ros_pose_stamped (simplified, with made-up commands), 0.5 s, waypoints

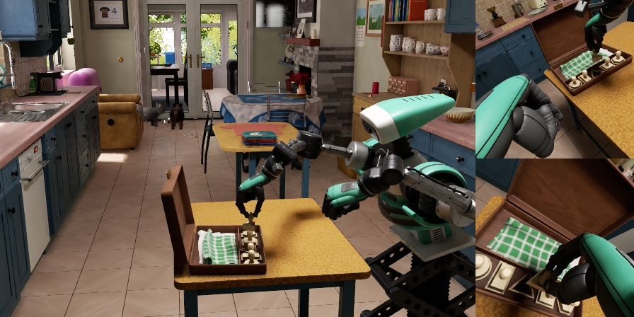R 636 66 142, 0 2 -100, 97 -22 0, 12, tips 15 33 125, 23 59 125, 5 60 126, -10 43 56, -22 41 51. L 449 343 221, 3 -39 -92, -95 29 -15, 0, tips 21 -44 80, 17 -48 125, 6 -44 74, -10 -40 66, -22 -39 60. Base. Camera 881 1632 714, -13 -96 -24, -99 13 0
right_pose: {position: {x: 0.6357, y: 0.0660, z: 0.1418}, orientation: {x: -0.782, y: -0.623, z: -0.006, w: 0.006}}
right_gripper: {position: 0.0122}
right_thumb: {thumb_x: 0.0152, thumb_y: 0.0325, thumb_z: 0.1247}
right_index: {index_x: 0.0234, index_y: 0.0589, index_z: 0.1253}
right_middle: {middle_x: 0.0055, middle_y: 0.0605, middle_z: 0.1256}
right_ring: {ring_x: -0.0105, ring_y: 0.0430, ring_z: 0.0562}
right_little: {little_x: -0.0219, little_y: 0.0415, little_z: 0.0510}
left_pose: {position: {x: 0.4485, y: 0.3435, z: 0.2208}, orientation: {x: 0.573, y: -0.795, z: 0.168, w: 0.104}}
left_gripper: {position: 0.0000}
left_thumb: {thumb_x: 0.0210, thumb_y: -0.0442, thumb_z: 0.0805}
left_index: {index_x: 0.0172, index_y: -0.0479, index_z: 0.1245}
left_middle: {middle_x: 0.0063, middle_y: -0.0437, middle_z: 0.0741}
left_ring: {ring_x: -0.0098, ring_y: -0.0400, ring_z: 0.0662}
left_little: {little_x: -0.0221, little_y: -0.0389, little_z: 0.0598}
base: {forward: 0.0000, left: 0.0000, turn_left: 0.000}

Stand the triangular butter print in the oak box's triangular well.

right_pose: {position: {x: 0.6374, y: 0.0662, z: 0.1162}, orientation: {x: -0.772, y: -0.636, z: -0.004, w: 0.003}}
right_gripper: {position: 0.0000}
right_thumb: {thumb_x: 0.0159, thumb_y: 0.0472, thumb_z: 0.1204}
right_index: {index_x: 0.0226, index_y: 0.0524, index_z: 0.1234}
right_middle: {middle_x: 0.0054, middle_y: 0.0529, middle_z: 0.1225}
right_ring: {ring_x: -0.0107, ring_y: 0.0433, ring_z: 0.0561}
right_little: {little_x: -0.0215, little_y: 0.0413, little_z: 0.0515}
left_pose: {position: {x: 0.4485, y: 0.3438, z: 0.2207}, orientation: {x: 0.573, y: -0.795, z: 0.168, w: 0.104}}
left_thumb: {thumb_x: 0.0215, thumb_y: -0.0443, thumb_z: 0.0804}
left_index: {index_x: 0.0172, index_y: -0.0485, index_z: 0.1244}
left_middle: {middle_x: 0.0062, middle_y: -0.0441, middle_z: 0.0742}
left_ring: {ring_x: -0.0097, ring_y: -0.0399, ring_z: 0.0669}
left_little: {little_x: -0.0217, little_y: -0.0387, little_z: 0.0604}
